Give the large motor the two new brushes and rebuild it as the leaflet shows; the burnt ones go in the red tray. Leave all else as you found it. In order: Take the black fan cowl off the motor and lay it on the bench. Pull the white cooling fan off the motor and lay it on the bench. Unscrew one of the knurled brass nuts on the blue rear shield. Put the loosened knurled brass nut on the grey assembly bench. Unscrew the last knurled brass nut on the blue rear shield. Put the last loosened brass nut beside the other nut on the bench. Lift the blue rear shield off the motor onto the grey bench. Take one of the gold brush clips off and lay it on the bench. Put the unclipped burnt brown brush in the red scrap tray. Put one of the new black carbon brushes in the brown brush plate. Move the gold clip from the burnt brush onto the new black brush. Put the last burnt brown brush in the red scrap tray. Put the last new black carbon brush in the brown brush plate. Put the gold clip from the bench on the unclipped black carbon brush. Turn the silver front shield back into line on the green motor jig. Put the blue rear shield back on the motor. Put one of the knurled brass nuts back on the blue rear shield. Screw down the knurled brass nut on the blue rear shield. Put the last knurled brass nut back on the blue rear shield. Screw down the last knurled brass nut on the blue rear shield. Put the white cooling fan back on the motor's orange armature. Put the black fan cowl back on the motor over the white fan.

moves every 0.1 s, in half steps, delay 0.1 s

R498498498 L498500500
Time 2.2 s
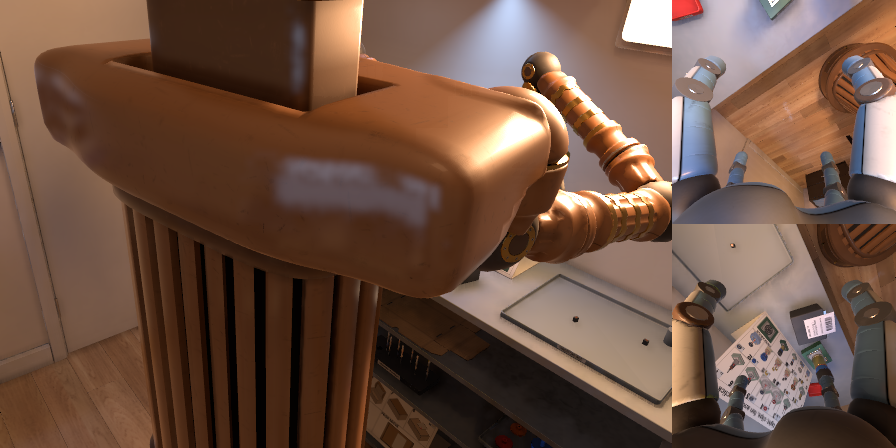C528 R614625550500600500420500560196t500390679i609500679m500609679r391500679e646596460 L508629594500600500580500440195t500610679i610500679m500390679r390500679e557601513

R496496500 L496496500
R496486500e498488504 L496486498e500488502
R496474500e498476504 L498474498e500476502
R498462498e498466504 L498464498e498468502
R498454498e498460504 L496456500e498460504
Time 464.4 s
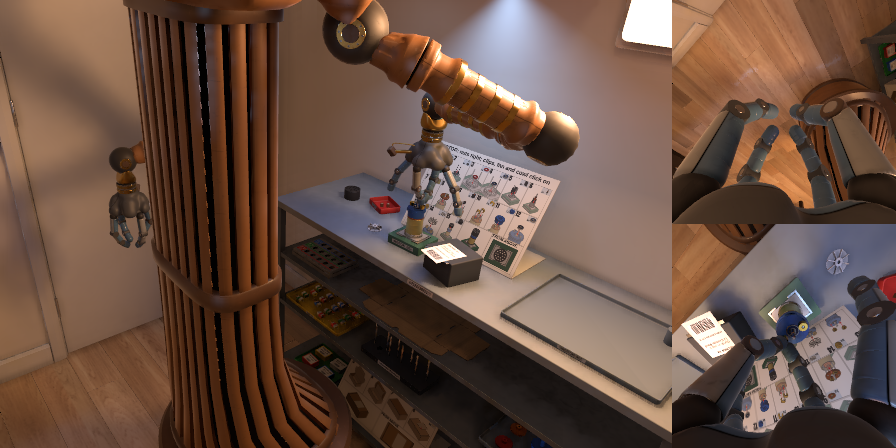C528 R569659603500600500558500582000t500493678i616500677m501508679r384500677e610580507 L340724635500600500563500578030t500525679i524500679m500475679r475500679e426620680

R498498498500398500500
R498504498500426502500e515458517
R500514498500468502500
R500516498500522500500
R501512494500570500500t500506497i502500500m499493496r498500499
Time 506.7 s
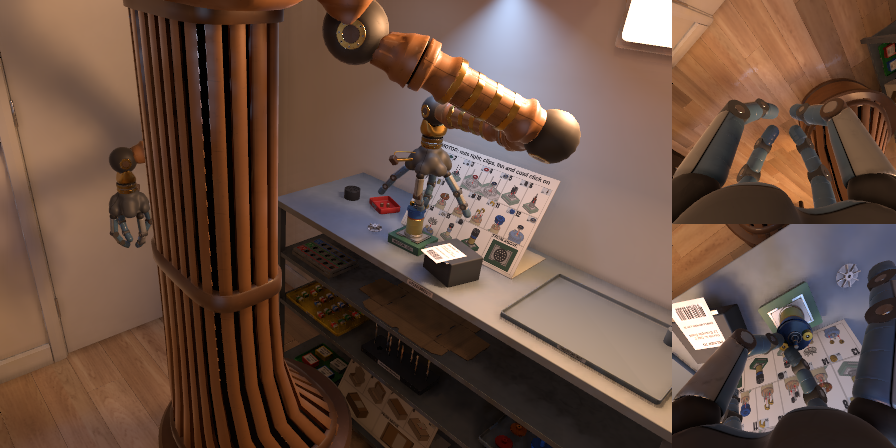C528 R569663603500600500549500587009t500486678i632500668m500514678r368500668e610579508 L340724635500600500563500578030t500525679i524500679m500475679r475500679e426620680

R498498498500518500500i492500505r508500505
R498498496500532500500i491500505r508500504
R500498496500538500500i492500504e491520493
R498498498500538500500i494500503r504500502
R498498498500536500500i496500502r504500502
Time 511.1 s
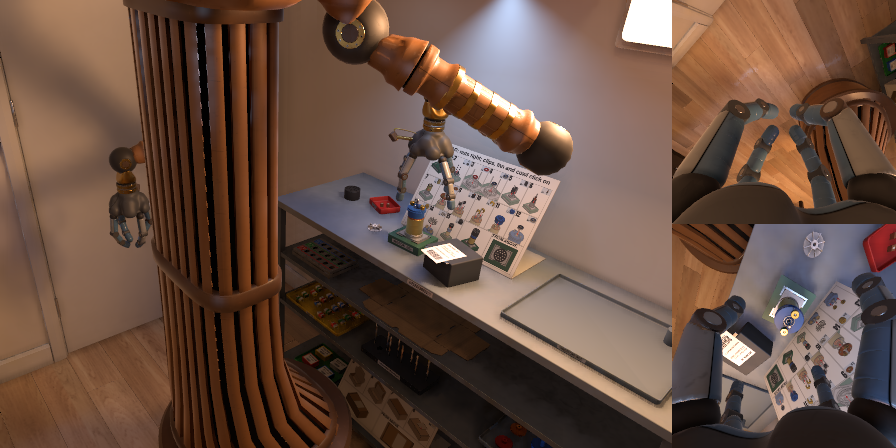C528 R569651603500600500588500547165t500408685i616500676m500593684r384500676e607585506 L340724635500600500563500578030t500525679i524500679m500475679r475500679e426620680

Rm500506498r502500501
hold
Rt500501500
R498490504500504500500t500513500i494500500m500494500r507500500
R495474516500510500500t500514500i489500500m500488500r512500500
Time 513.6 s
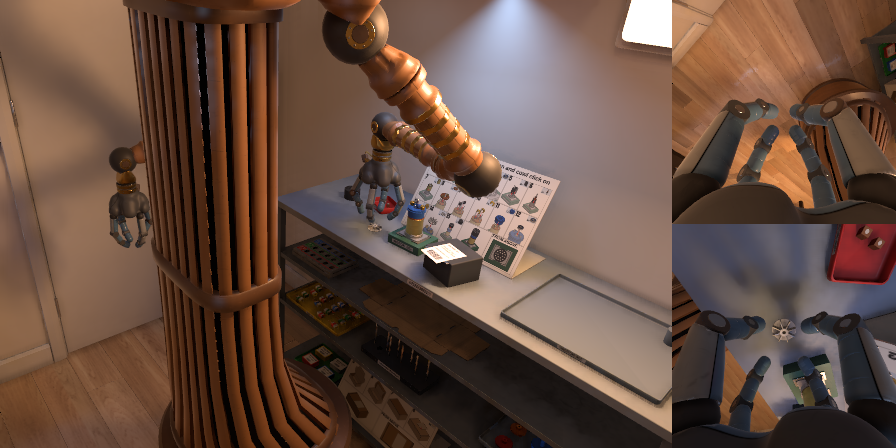C528 R539684630500600500593500463074t500451679i545500679m500545679r456500679e585612537 L340724635500600500563500578030t500525679i524500679m500475679r475500679e426620680

Rt500504501
Rt500504500r498500501
Rt500502500i498500500m500498500r502500500
Rt500506498i490500497m500491497r510500497
Rt500502500i501500500m500501500r499500500
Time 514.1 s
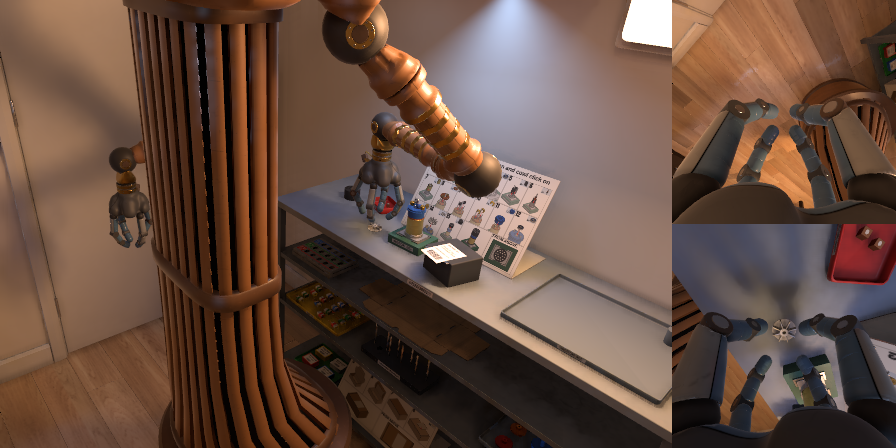C528 R539684630500600500593500463066t500456679i541500679m500541679r459500679e585613537 L340724635500600500563500578030t500525679i524500679m500475679r475500679e426620680

Ri503500501r497500501
Rt500499501
hold
hold
Rr499500500
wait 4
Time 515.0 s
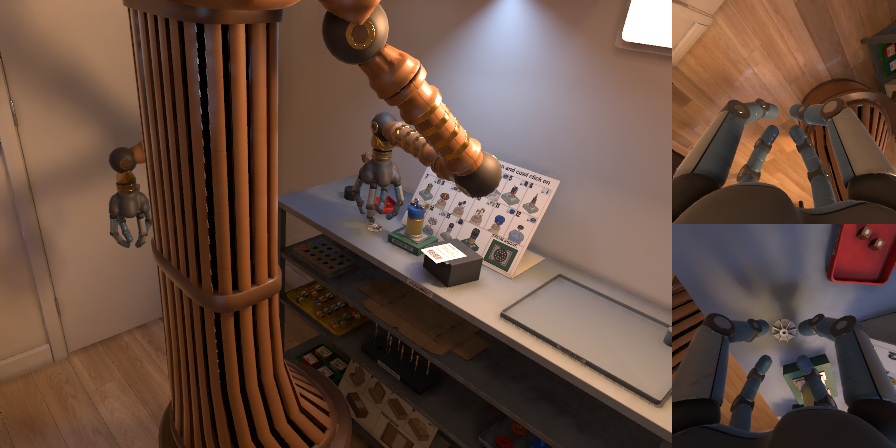C528 R539684630500600500593500463065t500458679i541500679m500542679r458500679e585613537 L340724635500600500563500578030t500525679i524500679m500475679r475500679e426620680

R500514498502504500500
R500528498502510500500
R498536496500510500500
R498538496500508500500
R498532496e492508499
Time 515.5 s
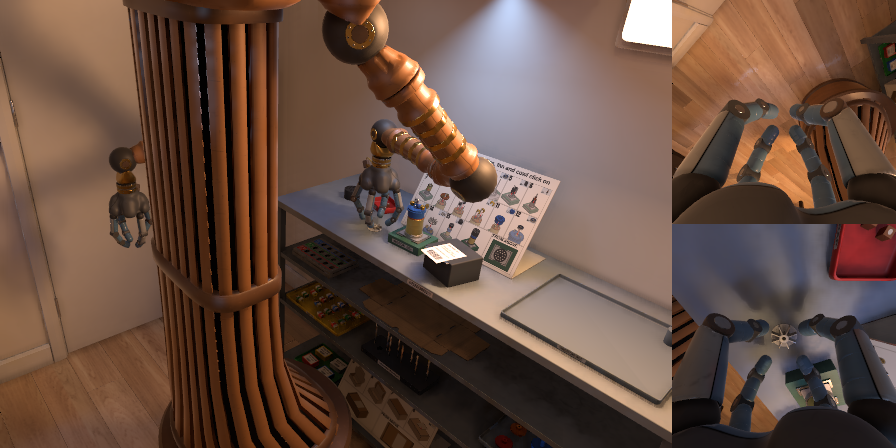C528 R539691630500600500591500458065t500458679i541500679m500542679r458500679e583615535 L340724635500600500563500578030t500525679i524500679m500475679r475500679e426620680

R500520498
R502508498
hold
hold
Rt500503500i497500500m500497500r503500500
Rt500505500i495500500m500495500r505500500
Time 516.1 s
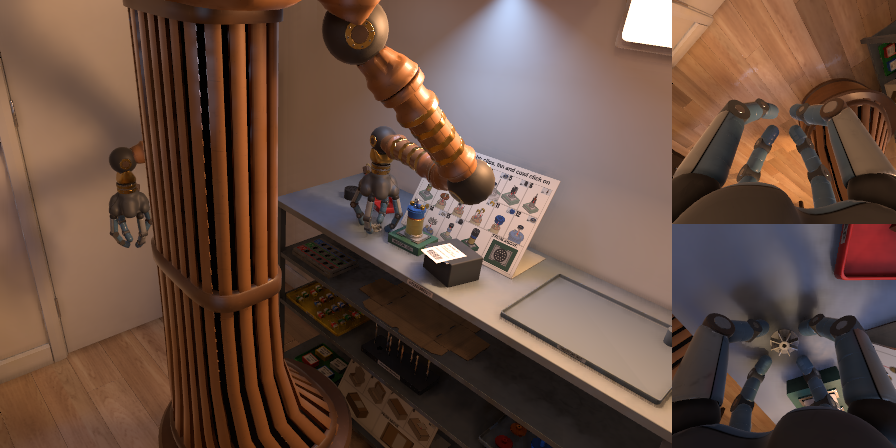C528 R539695630500600500590500457065t500458679i541500679m500542679r458500679e582617535 L340724635500600500563500578030t500525679i524500679m500475679r475500679e426620680

Rt500505500i494500500m500495500r505500500
Rt500505500i494500500m500495500r505500500
Rt500505500i494500500m500495500r505500500
Rt500505500i494500500m500495500r505500500
Rt500505500i494500500m500495500r505500500
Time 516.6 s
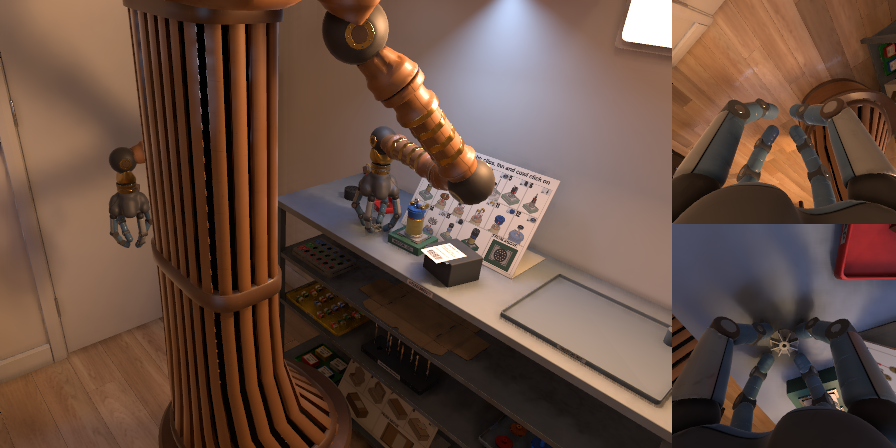C528 R539695630500600500590500457050t500465679i533500679m500535679r465500679e582617535 L340724635500600500563500578030t500525679i524500679m500475679r475500679e426620680

Rt500505500i494500500m500495500r505500500
Rt500505500i494500500m500495500r505500500
Rt500505500i494500500m500495500r505500500
Rt500505500i494500500m500494500r505500500
Rt500501500i498500500m500494500r506500500
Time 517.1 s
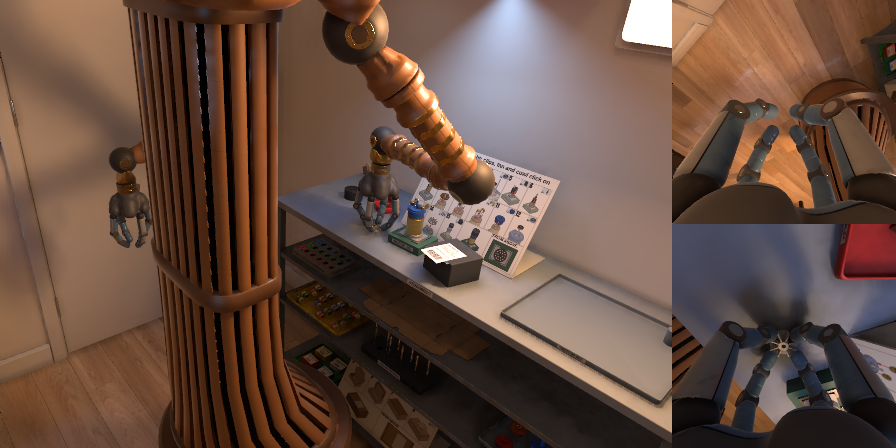C528 R539695630500600500590500457035t500473679i525500680m500528679r472500679e582617535 L340724635500600500563500578030t500525679i524500679m500475679r475500679e426620680

Rt500502499i496500498m500497499r503500499
Rt500505497i491500495m500493496r507500496
Rt500509496i486500493m500488494r511500494
Rt500507497i488500494m500491495r510500495
Ri488500495
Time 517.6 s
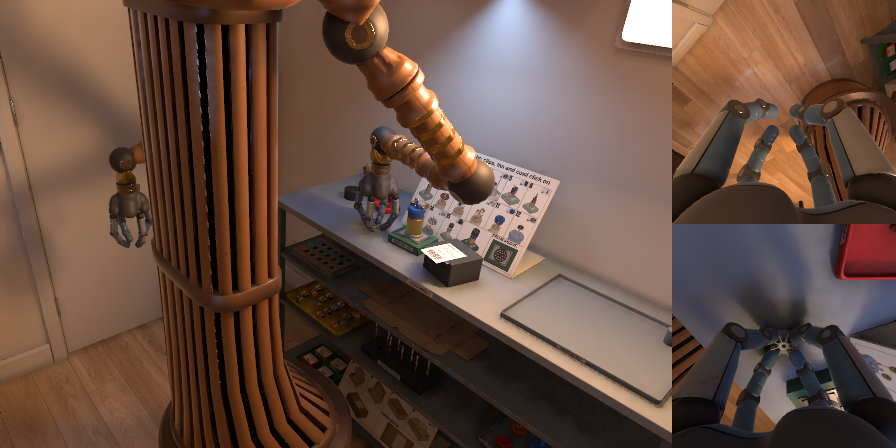C528 R539695630500600500590500457029t500476678i524500680m499525679r474500679e582617535 L340724635500600500563500578030t500525679i524500679m500475679r475500679e426620680

hold
R500490498
R500480498
R500464498
R500448496500498500500e515484507
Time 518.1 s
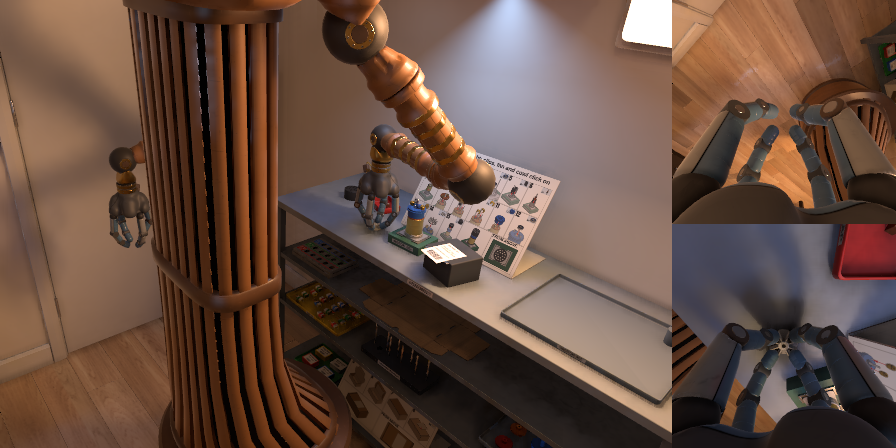C528 R539693630500600500590500457028t500477678i524500680m499525679r474500679e582616535 L340724635500600500563500578030t500525679i524500679m500475679r475500679e426620680

R507428491500488500500e530470507
R515414485500476500500t500506497i487500493m501490495r511500495e540458503
R522406480500470500500t500507497i485500493m501489495r512500495e544450502
R524404476498466500500i484500492m501487494r513500494e546446500
R531408471498466500500t500507497e547446492
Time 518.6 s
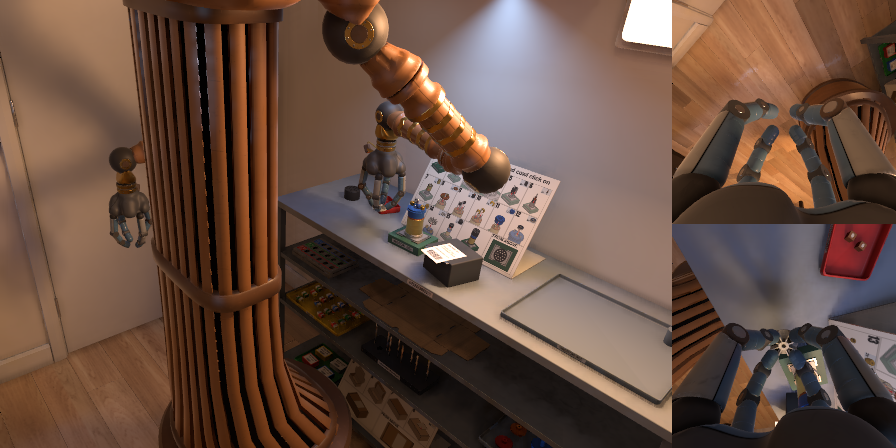C528 R542673627500600501596500471028t500478678i524500680m499525679r474500679e591607535 L340724635500600500563500578030t500525679i524500679m500475679r475500679e426620680

R541414465498468500500e546446480
R554430454498474502500e544450458
R565448445498482502500e538456437
R569470440498490500500e528466426
R565486441498496500500e518476425
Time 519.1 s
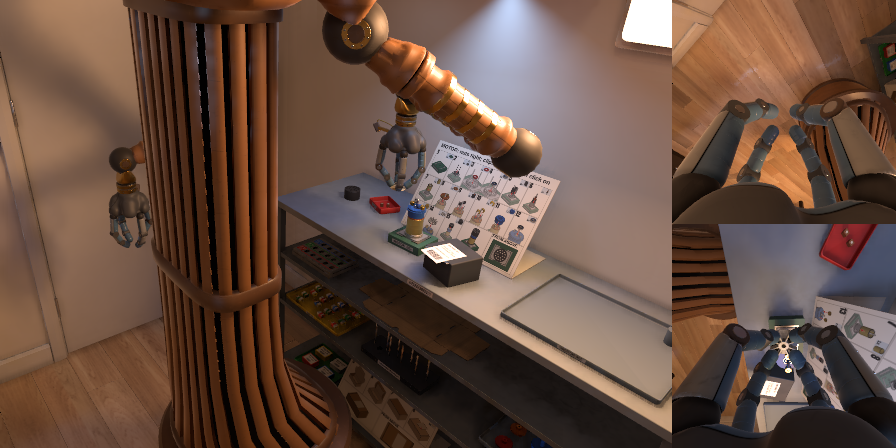C528 R554652617500600501600500497027t500478678i524500680m499525679r475500679e602594525 L340724635500600500563500578030t500525679i524500679m500475679r475500679e426620680

R550494454e511484441
R535498469
R517500483t500506498i486500494m501489495r511500495
Rt500504498i488500495m501491496r509500496
R500498498
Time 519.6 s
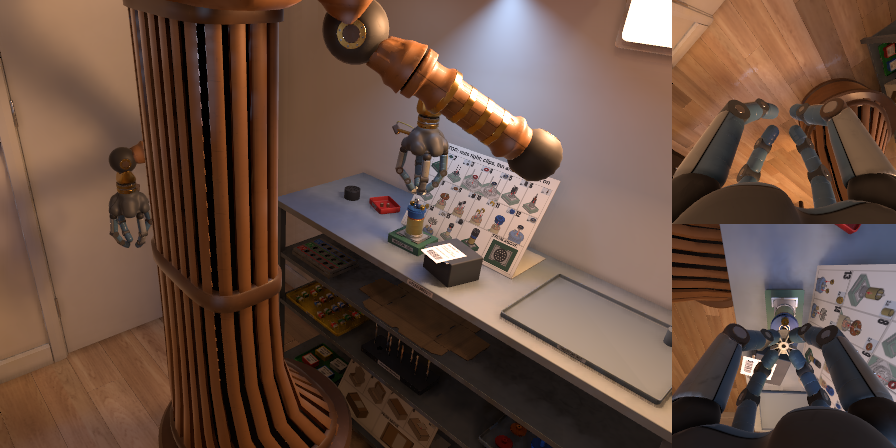C528 R566650606500600500600500499027t500478678i524500680m499525679r475500679e605590510 L340724635500600500563500578030t500525679i524500679m500475679r475500679e426620680

Ri488500494
hold
hold
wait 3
R500510498
R500522498
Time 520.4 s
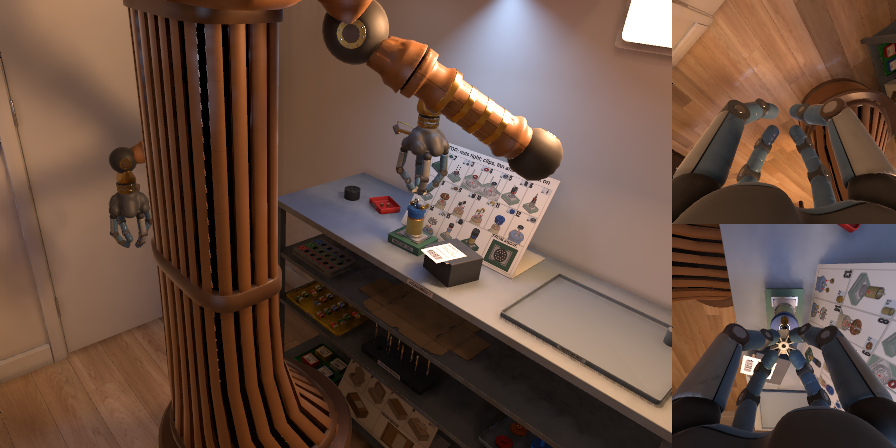C528 R566650606500600500600500499028t500478678i524500680m499525679r474500679e605590510 L340724635500600500563500578030t500525679i524500679m500475679r475500679e426620680

R500524498
R500520498
hold
hold
hold
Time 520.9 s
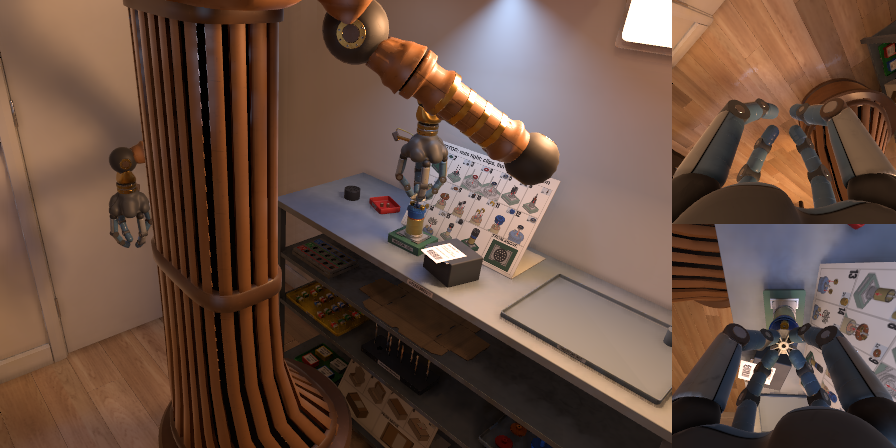C528 R566655606500600500600500499028t500478678i524500680m499525679r474500679e604592510 L340724635500600500563500578030t500525679i524500679m500475679r475500679e426620680

R500502496
R500506496
R498508498
R498510498
R500510498
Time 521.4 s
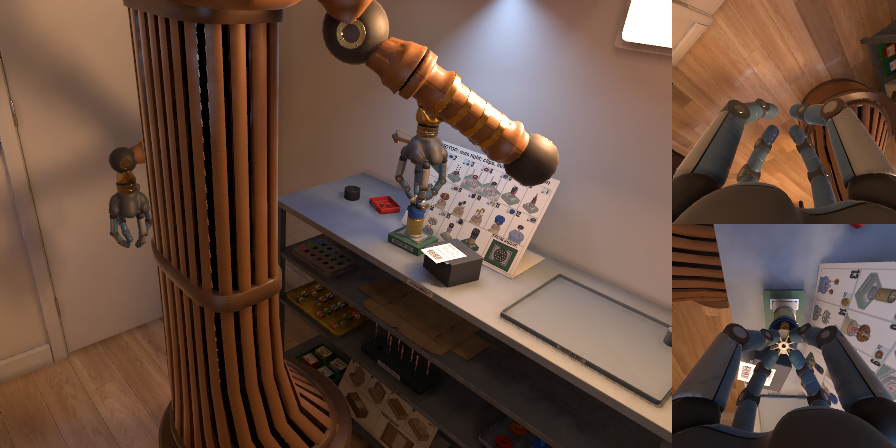C528 R566657606500600500600500499028t500478678i524500680m499525679r474500679e603593509 L340724635500600500563500578030t500525679i524500679m500475679r475500679e426620680

R500508498
R498508498
R498510496
R500508496
Rr510500495
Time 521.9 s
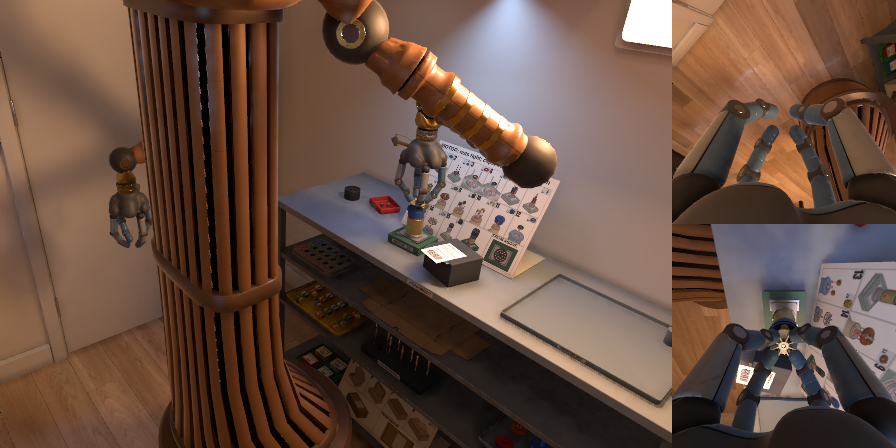C528 R566659606500600500600500499028t500478678i524500680m499525679r474500679e602594509 L340724635500600500563500578030t500525679i524500679m500475679r475500679e426620680

Rt500506497i486500493m501489494r511500494
Rt500507497i485500493m501488494r513500494
Ri484500492
R500500498500500500500
hold
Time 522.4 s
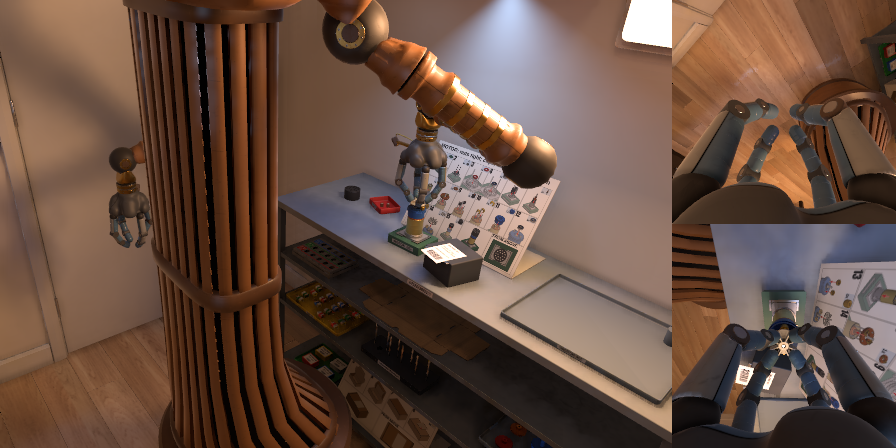C528 R566659606500600500600500499027t500478678i524500680m499525679r474499679e602594509 L340724635500600500563500578030t500525679i524500679m500475679r475500679e426620680

hold
hold
hold
hold
hold
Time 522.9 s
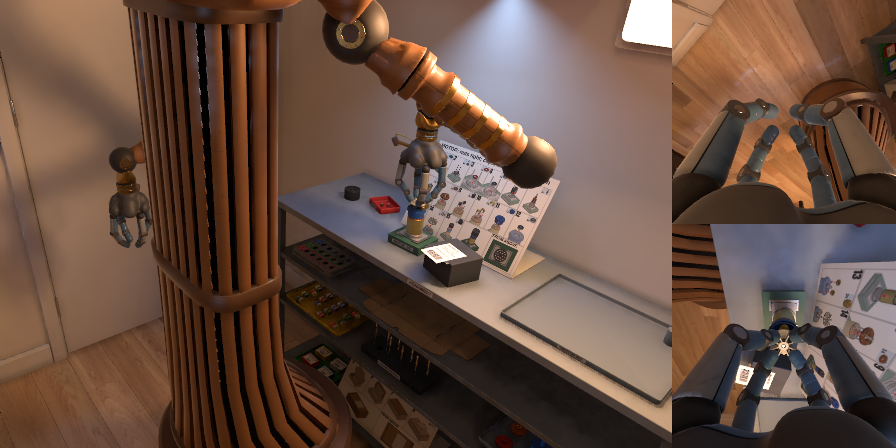C528 R566659607500600500600500499027t500478678i524500680m499525679r474499679e602594509 L340724635500600500563500578030t500525679i524500679m500475679r475500679e426620680

hold
Rt500506497i485500492
Rt500499498i494500495m501496496r505501496
Rt500487500i509500498m501509499r492501499
R500498498t500480501i518500499m501517500r483501500
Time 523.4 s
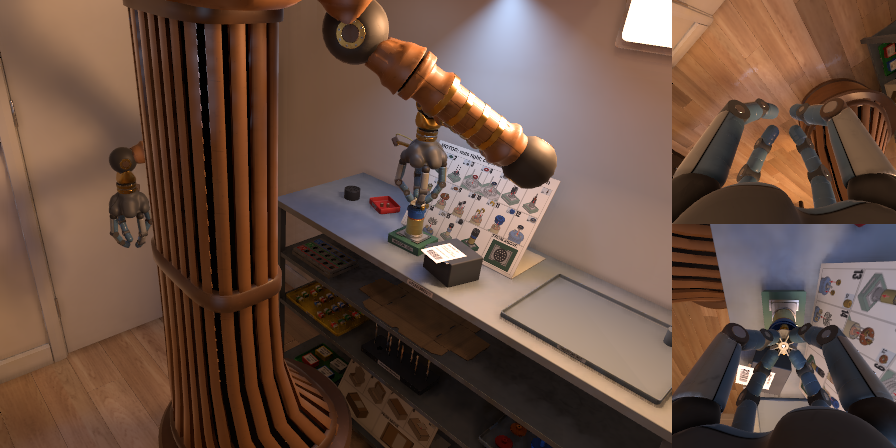C528 R566660606500600500600500499029t500477677i524500679m500525678r474499678e602594509 L340724635500600500563500578030t500525679i524500679m500475679r475500679e426620680

Rt500481502i519500500m500519501r482500501
Rt500491501m500512501r489500501
Ri505500500m500504500
hold
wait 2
R498482498
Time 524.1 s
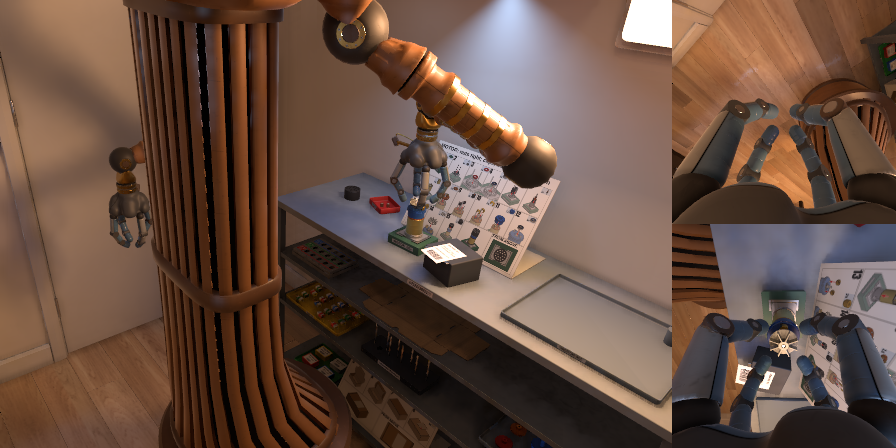C528 R566659607500600500600500499066t500457679i543500679m500543678r457500679e602594509 L340724635500600500563500578030t500525679i524500679m500475679r475500679e426620680

R496466500t500497500i503500501m500503501r497500500
R485460513t500494500i506500501m500506501r494500500
R469466529i505500500m500506500
R454480550500502500500e497504576
R440494567500504500500e490508595
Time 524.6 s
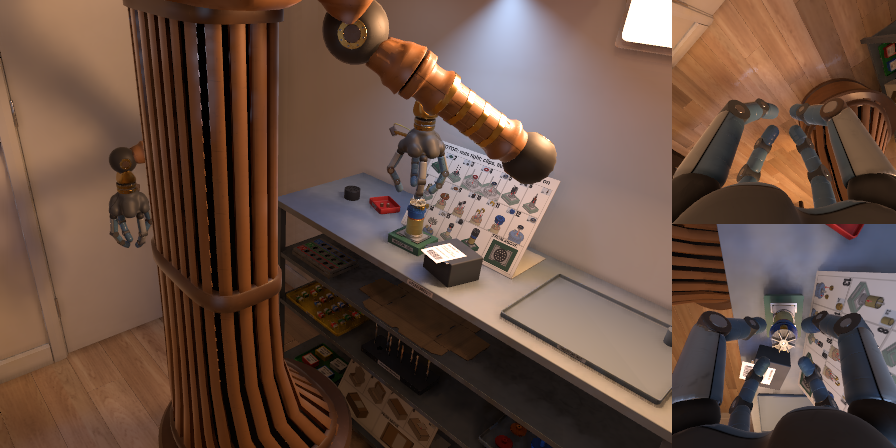C528 R563652610500600500600500499076t500452679i548500679m500547679r453500679e603593515 L340724635500600500563500578030t500525679i524500679m500475679r475500679e426620680

R431500574500504500500e493490608
R431502576500504500500e496474612
R433504579502504500500e485484607
R437508581e470502598
R443514581502502500500e460506591
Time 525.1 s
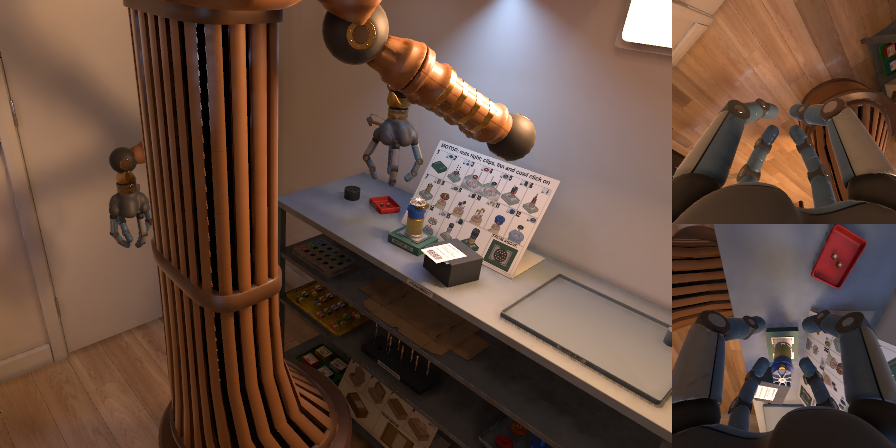C528 R546652631500600499600500495079t500451679i548500679m500549679r452500679e601590544 L340724635500600500563500578030t500525679i524500679m500475679r475500679e426620680

R449522584502502500500e456506587
R454530586504502500500e455504582
R458538587e451506576
R465542585e450504572
R471546584e448502568
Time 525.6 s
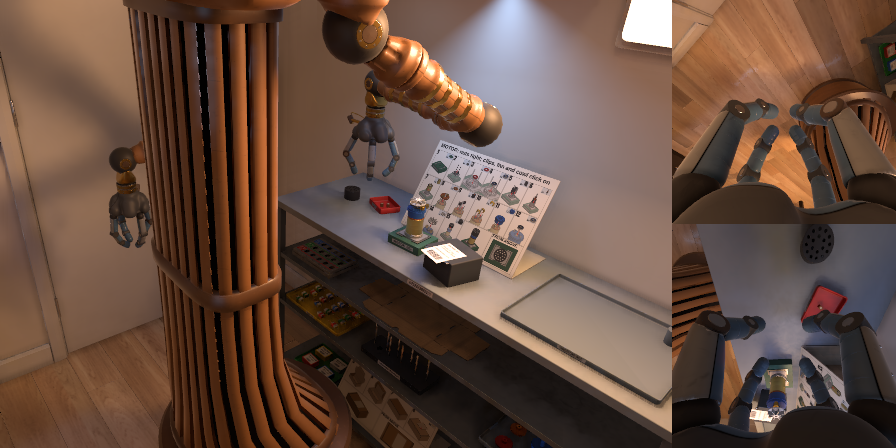C528 R532659655500600499600500493079t500451679i548500679m500549679r452500679e589591569 L340724635500600500563500578030t500525679i524500679m500475679r475500679e426620680

R475548586e438512563
R475550584
R475548580
R479544577
R485534559
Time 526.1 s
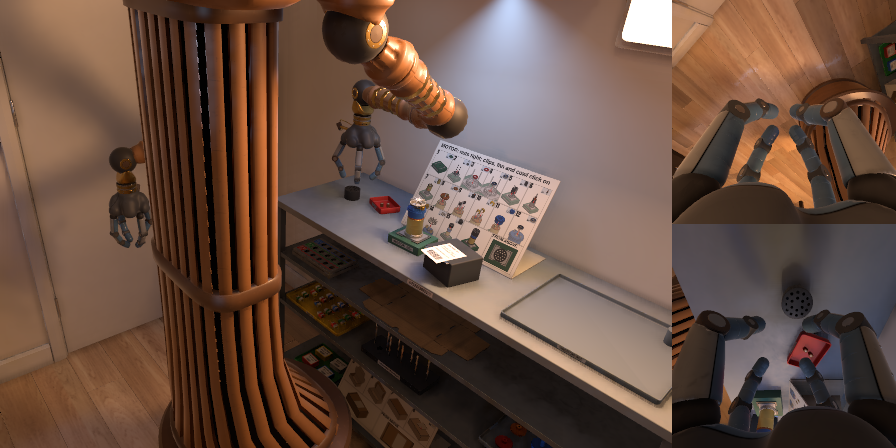C528 R524673679500600498600500493079t500451679i548500679m500549679r452500679e572593587 L340724635500600500563500578030t500525679i524500679m500475679r475500679e426620680

R493522538
R498508518
hold
hold
hold
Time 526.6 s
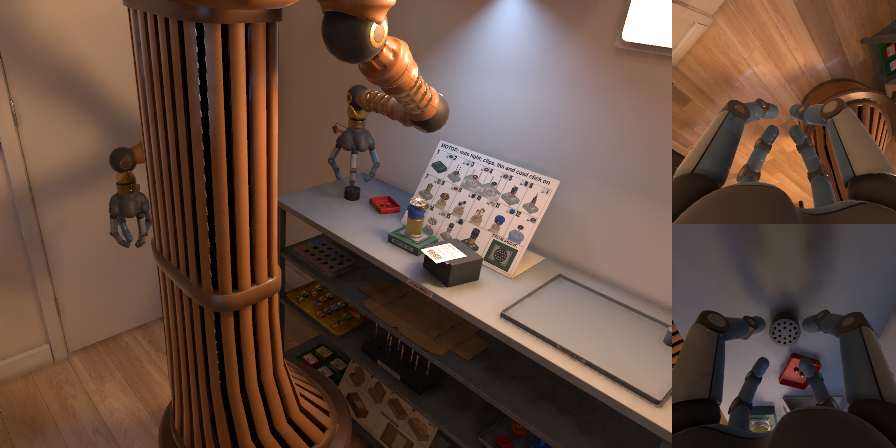C528 R521678689500600500600500493079t500451679i548500679m500549679r452500679e563592594 L340724635500600500563500578030t500525679i524500679m500475679r475500679e426620680

R500500498
hold
hold
hold
hold
R500516496
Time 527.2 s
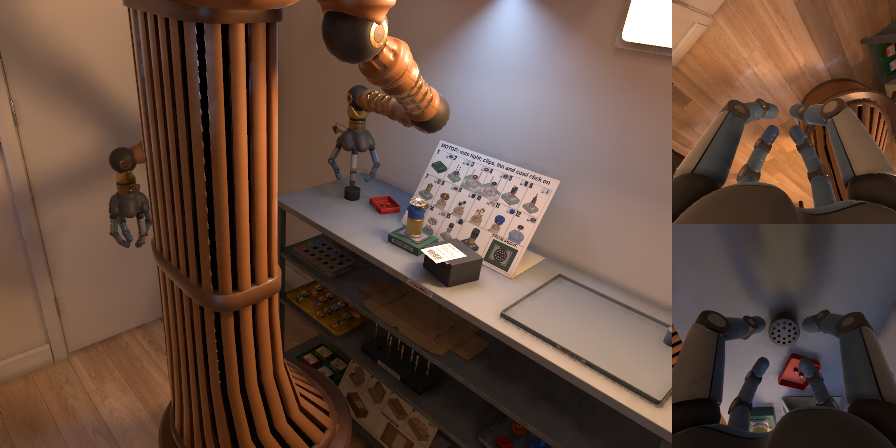C528 R521678689500600500600500493079t500451679i548500679m500549679r452500679e564593594 L340724635500600500563500578030t500525679i524500679m500475679r475500679e426620680

R500536498e486506505
R500550498e479510506
R500552498e478514504
R500544496
R500526496
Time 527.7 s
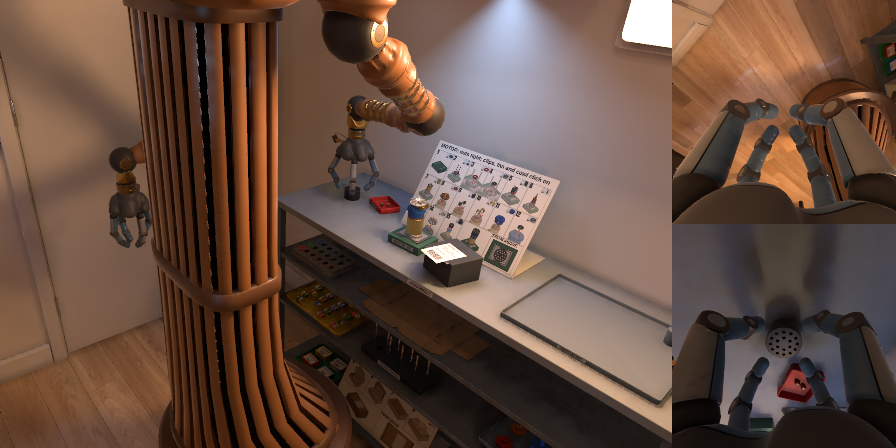C528 R522689689500600500600500493079t500451679i548500679m500549679r452500679e560595594 L340724635500600500563500578030t500525679i524500679m500475679r475500679e426620680

R500510496
hold
hold
hold
Rt500506500i495500500m500496500r505500500
hold
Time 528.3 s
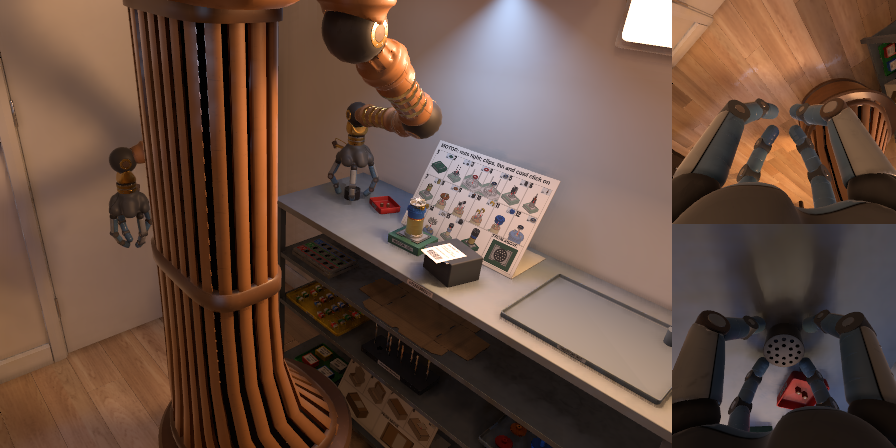C528 R522692689500600500600500493079t500451679i548500679m500549679r452500679e559597594 L340724635500600500563500578030t500525679i524500679m500475679r475500679e426620680

Rt500506500i495500500m500496500r505500500
Rt500506500i495500500m500496500r505500500
Rt500506500i495500500m500496500r505500500
Rt500506500i495500500m500496500r505500500
Rt500506500i495500500m500496500r505500500
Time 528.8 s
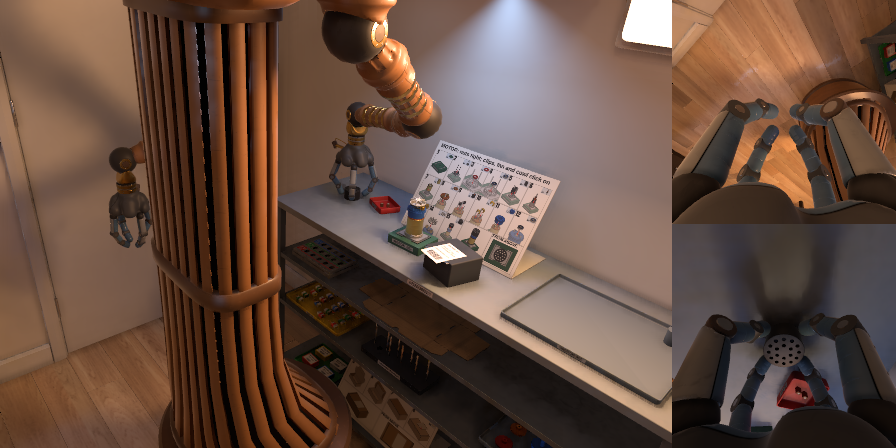C528 R522692689500600500600500493063t500461679i541500679m500543679r459500679e559597594 L340724635500600500563500578030t500525679i524500679m500475679r475500679e426620680

Rt500506500i495500500m500496500r505500500
Rt500503500i495500500m500496500r505500500
Rt500505498i494500498m500494498r506500498
Rt500512494i483500492m500483493r517500492
Rt500519490i473500486m500473487r527500486
Rt500520489i472500485m500471486r529500485
Rt500519490
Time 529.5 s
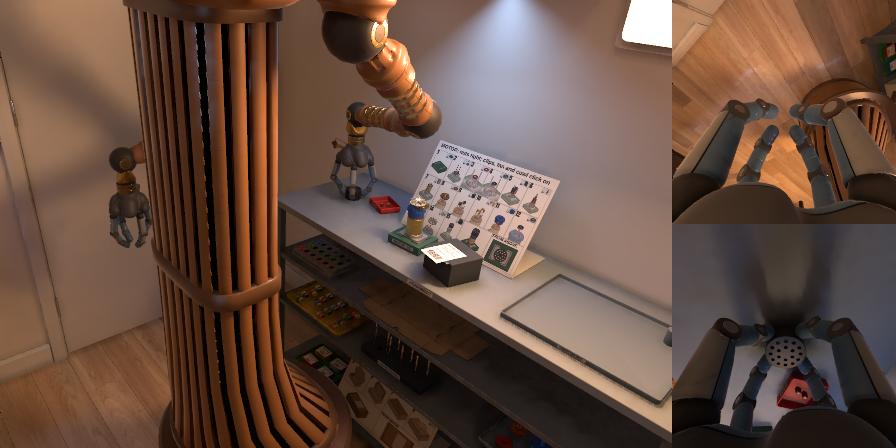C528 R522692689500600500600500493052t500468679i536500678m500539678r464500679e559597594 L340724635500600500563500578030t500525679i524500679m500475679r475500679e426620680

hold
hold
R500488498
R500476498
R503458494
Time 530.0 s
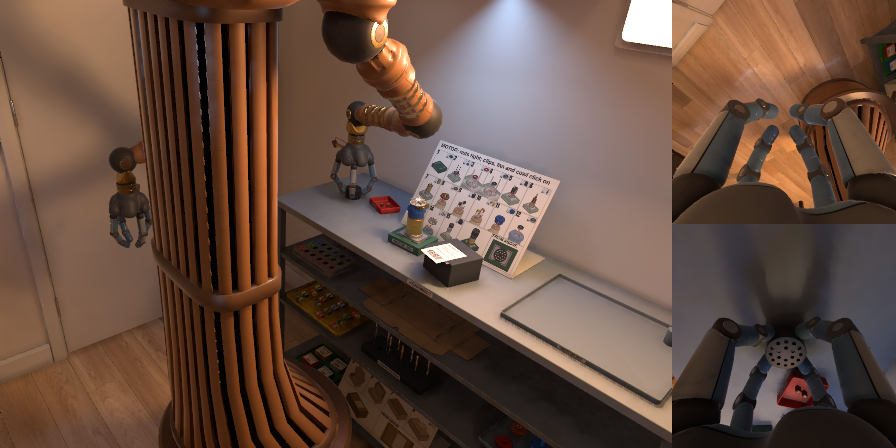C528 R522691689500600500600500493052t500468678i535501678m500539678r464500678e559597594 L340724635500600500563500578030t500525679i524500679m500475679r475500679e426620680

R505448486
R519450464e542490478
R531456438e560496457
R543458421e567504440
R550458412e566508429
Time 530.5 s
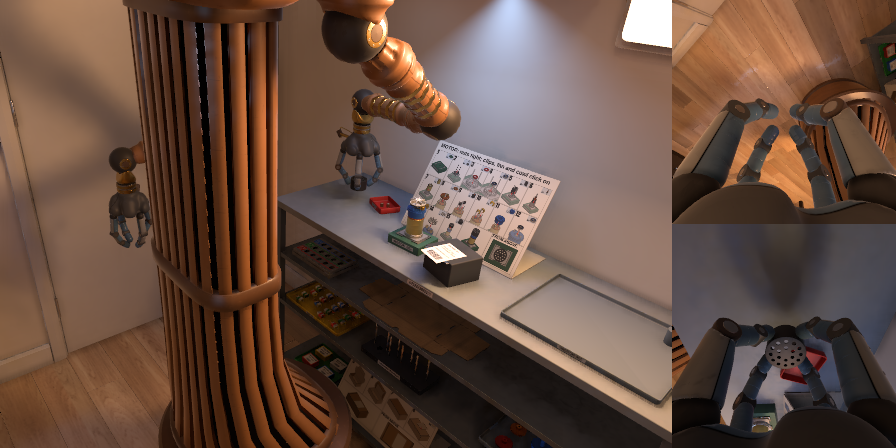C528 R527679680500600501600500493052t500468678i535501678m500539678r465500678e570595587 L340724635500600500563500578030t500525679i524500679m500475679r475500679e426620680

R550456406e563506425
R550458406e559502425
R550458408e555498424
R550458408e551494424
R550458406e547492422
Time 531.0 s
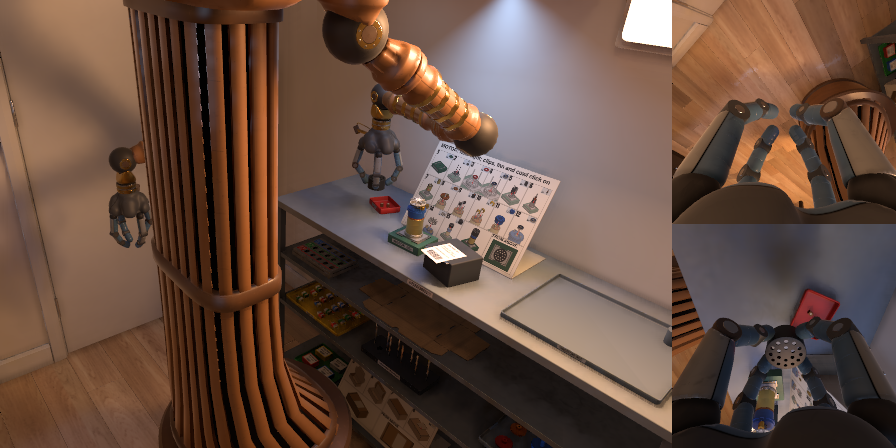C528 R540667655500600502600500493052t500468678i535501678m500539678r465500678e588597564 L340724635500600500563500578030t500525679i524500679m500475679r475500679e426620680

R550458406e543492419
R550458406e539490417
R550458406e535486417
R550460406e531482414
R550464406496498500500e530480410
